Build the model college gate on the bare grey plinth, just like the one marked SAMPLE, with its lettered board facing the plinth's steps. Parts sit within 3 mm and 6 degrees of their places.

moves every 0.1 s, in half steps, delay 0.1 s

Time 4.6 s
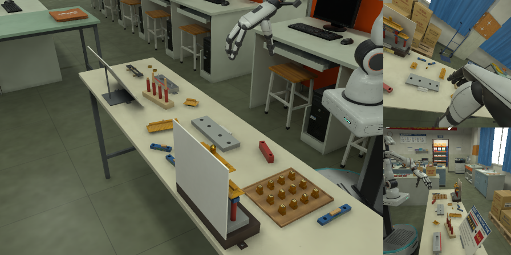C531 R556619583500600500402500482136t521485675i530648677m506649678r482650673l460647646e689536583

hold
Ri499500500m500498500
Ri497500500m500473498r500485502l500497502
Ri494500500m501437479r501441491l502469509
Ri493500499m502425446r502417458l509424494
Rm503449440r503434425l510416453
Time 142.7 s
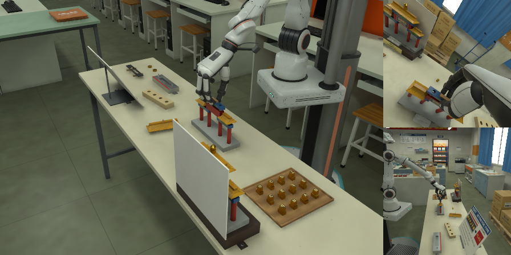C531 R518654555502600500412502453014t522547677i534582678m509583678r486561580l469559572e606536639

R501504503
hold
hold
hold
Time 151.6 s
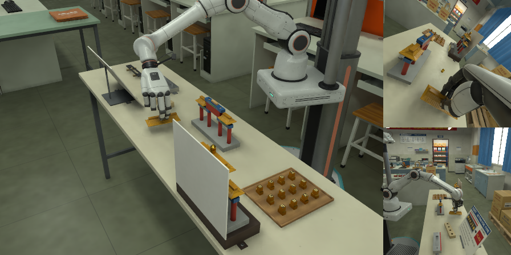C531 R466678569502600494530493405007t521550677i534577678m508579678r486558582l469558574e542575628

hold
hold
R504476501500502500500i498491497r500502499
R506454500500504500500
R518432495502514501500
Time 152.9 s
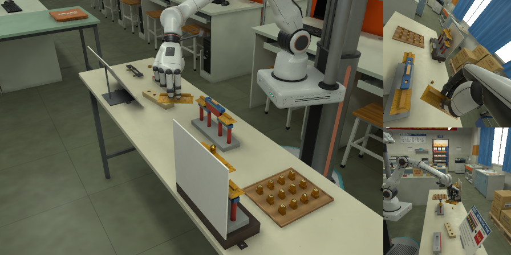C531 R482650564499600501485501401007t521550677i533577678m508579678r486561580l469559572e572547631

R547462486506536500500
R545466485506536500500
R547468484506536500500
R547470484507536498500
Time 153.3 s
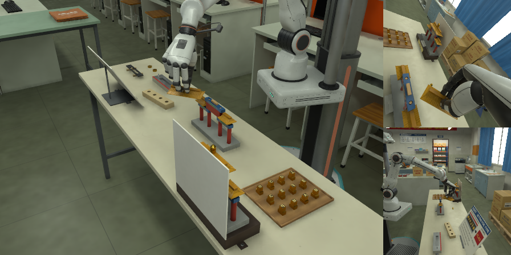C531 R492642561500600507459506409007t521550677i533577678m508579678r486561580l469559572e587540633

R547472486507536498500
R545474485507536498500
R547478486508536496500
R545486485508536496500
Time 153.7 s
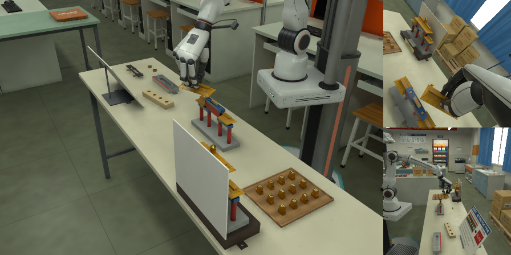C531 R503636557504599511433511427007t521550677i533577678m508579678r486561580l469559572e599537636

R545490485506536496500
R542500488506532496500
R537512489506530496500
R528528492505522497500
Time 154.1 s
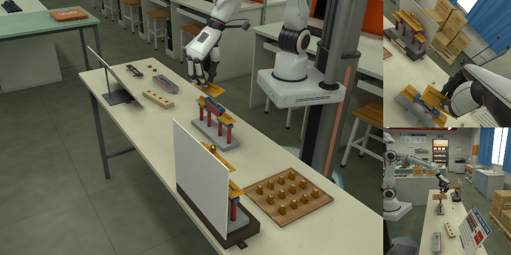C531 R512635554510599513418515445007t521550677i533577678m508579678r486561580l469559572e602537636

R518538495503514497500
R509536499
R504526501
R501514503t503515495i498490496m500494497
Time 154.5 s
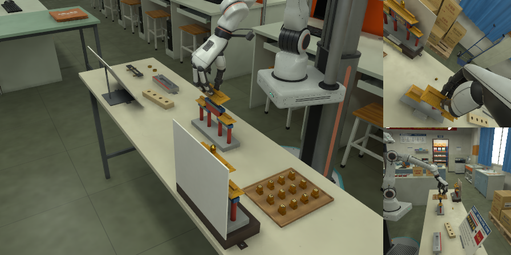C531 R516642552513598514412518456007t521550677i533577678m508579678r486561580l469559572e601537634

R501502503
hold
hold
R499504502502502501500
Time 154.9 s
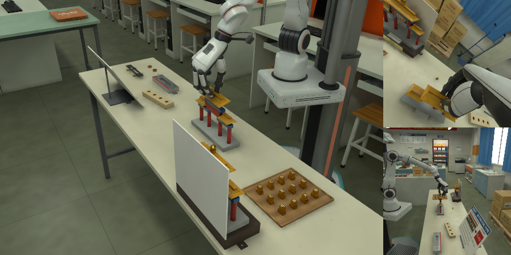C531 R517644552513598514412518456007t521549676i533577678m509579678r486561580l469559572e601537633

R497510503502504501500
R497510501
R499506502500502500500
R501504503
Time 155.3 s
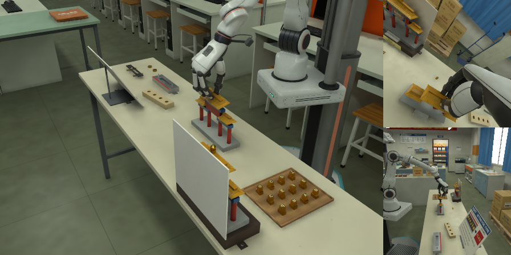C531 R516646552514598515411519457007t521549676i533577678m509579678r486561580l469559572e600538632

R501504504
hold
R503500505
R503498505
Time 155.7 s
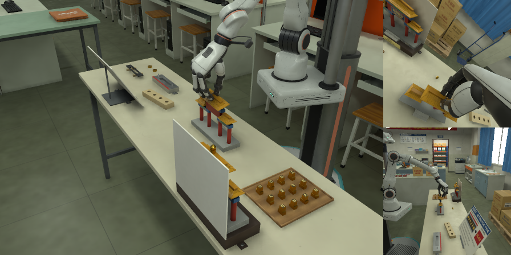C531 R516647553514598515411519458007t521549676i533577678m509579678r486561580l469559572e600538632

R504498508
R504498508497500501500
R506498508494500504500
R507496511490500511500
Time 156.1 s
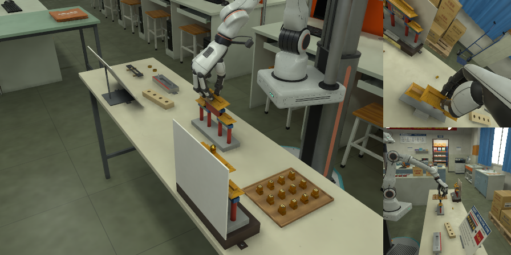C531 R517647554513598514411517458007t521549676i533577678m509579678r486561580l469559572e601537633

R509496511486500517500
R511498512483500520500
R511502512483500520500
R511502510486500517500
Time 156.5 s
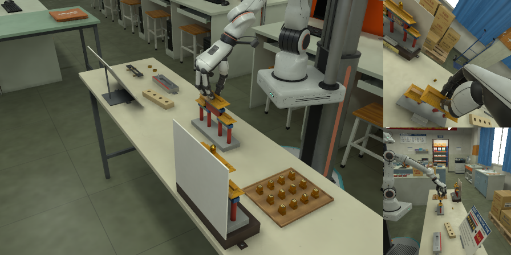C531 R518647555502600504410504457007t521549676i533577678m509579678r486561580l469559572e607536639

R508502507488500511500
hold
R501500503
hold
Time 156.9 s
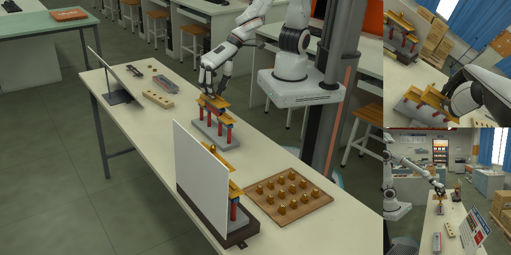C531 R519648556493600496410492457007t521549676i533577678m509579678r486561580l469559572e611535644

hold
R500502500
R500506500
hold
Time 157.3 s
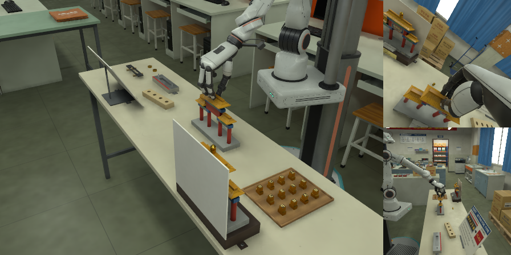C531 R519648555494600496410493457007t521549676i533577678m509579678r486561580l469559572e611536643

hold
R501502503t502511497i498493497m500496498
Rt501504499i499497499m500499499
Rt500499500i500501500m500501500
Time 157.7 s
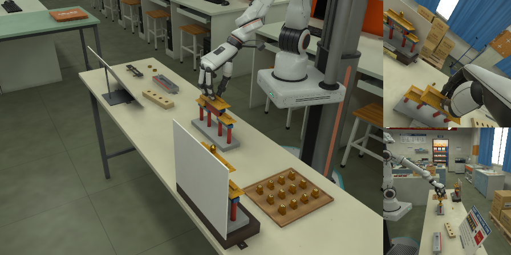C531 R519649555493600496410492457007t521549676i533577678m509579677r486561580l469559572e610536643

Rt500499500i500501500m500501500
Rt500498500i500502500m500502500
Rt500498500i500502500m500502500
Rt500494500i500507500m500506500r500499502l500499502
Rt501489500i500514500m500511501r500500505
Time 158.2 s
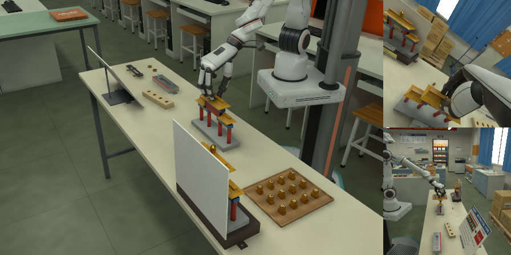C531 R519649555494600496410493457016t521545677i533581678m509583677r486561580l469559573e610536643

Rt501491500i500511500r500497508l501498507
Rt500498500m500505500r500499504l501499505
Rt500503500r500496506
Rr500497505l501498504
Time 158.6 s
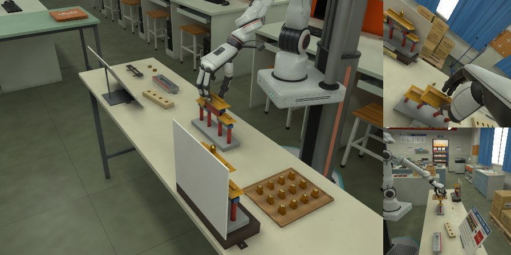C531 R519649555494600496410493457033t521538677i533592678m509592678r486559587l469557579e610536643

R499494502l501498504
R501476503r500500503l501499504
R500456500r500501502
R492440493500506500500
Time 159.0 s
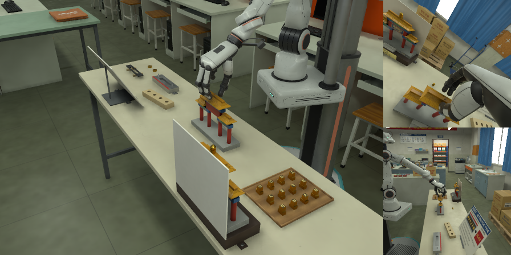C531 R519644555493600496410492457031t522540677i533592678m509592678r486556593l470555584e612535645

R479440487500514500500l500500501
R461468472500524500500
R448510460503532499500
R442544453503536499500
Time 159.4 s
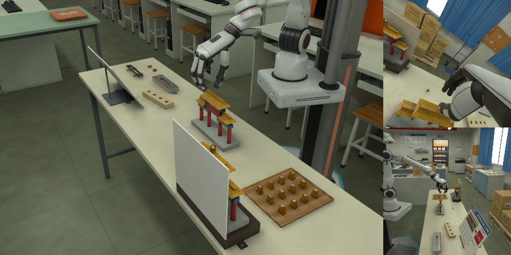C531 R513637551493600497405493470031t522540677i533592678m509592678r486557594l470555584e610536642

R442560453500536500500
R442572458499536502500
R445578461499534502500
R451586463499530502500
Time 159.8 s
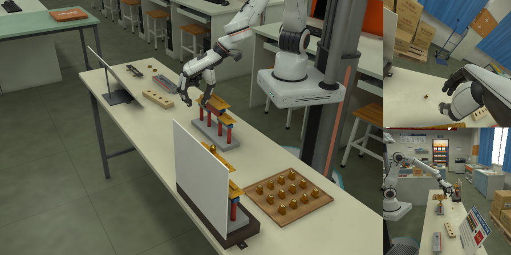C531 R498653539495600500400495500031t522540677i533592678m509592678r486557594l470555585e591543618

R456588467501526503500
R466584476501522503500
R476580484499516502500
R486566491499510504500
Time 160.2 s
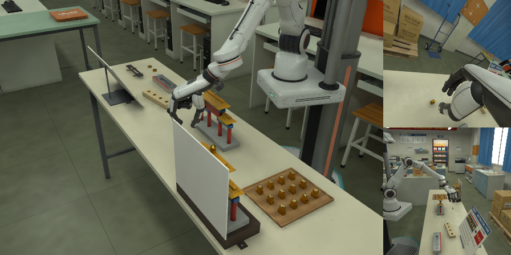C531 R491670534495600502401495516031t522540677i533592678m509592678r486557594l470555585e582552605

R495556496
R500540500
R501526503
R501512503498500499500
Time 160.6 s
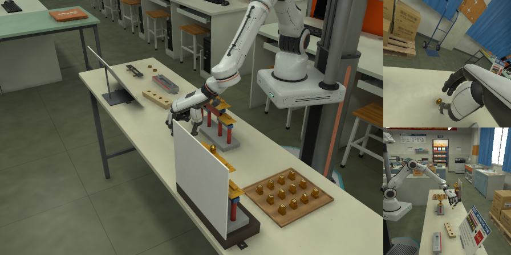C531 R489681533494600502402494519031t522540677i533592678m509592678r486557594l470555585e577558598

hold
hold
R501510503
R499522502
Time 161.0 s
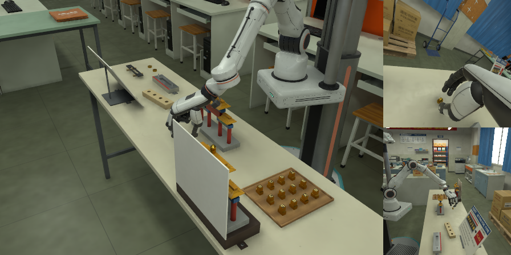C531 R489683533495600501402495519031t522540677i533592678m509592678r486557594l470555585e576559598

R499528502
R500526500
R502520501
R503512503
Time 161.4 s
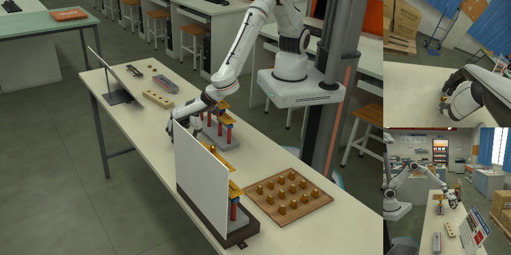C531 R489688532495600501402495519031t522540677i533592678m509592678r486557594l470555585e575562596

R503504503
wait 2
Rt500505500i500495500m500495500
hold
Rt500505500i500495500m500495500
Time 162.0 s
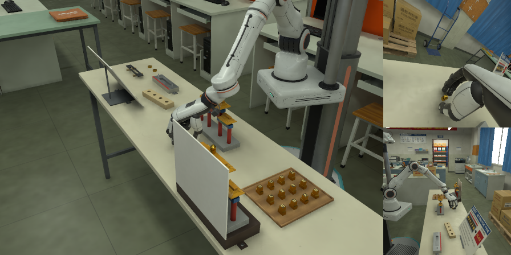C531 R489690532495600501402495519028t522541677i533591678m509591678r486557594l470555585e575562595

Rt500504500i500495500m500495500
Rt500504500i500495500m500495500
Rt500505500i500494500m500495500
Rt500505500i500494500m500495500
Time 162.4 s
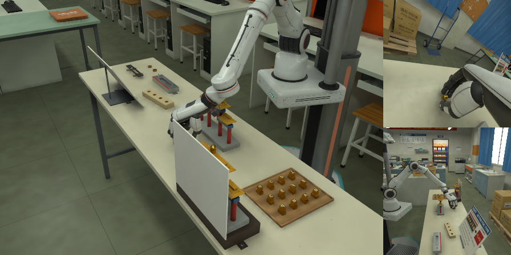C531 R489690532495600501402495519014t522548677i533583678m509583678r486557594l470555585e575562595

Rt499505500i500494500m500495500
Rt499500500i500494500m500495500
Rt500504499i500498499m500499499
Rt501509497i499497498m499498498r500501497l500501497
